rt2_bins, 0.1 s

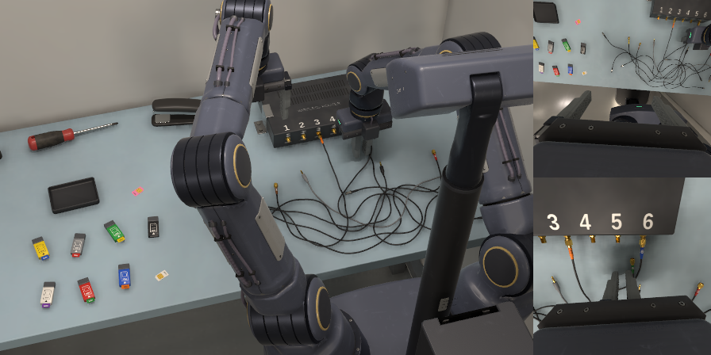R 549 -93 25, 0 0 -100, 8 -100 0, 12. L 393 183 347, 0 0 -100, 0 -100 0, 110. Camera -687 410 1446, 64 -15 -75, -24 -97 -1

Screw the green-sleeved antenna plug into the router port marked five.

0 129 124 128 128 128 128 227 128 128 128 128 128 128 0
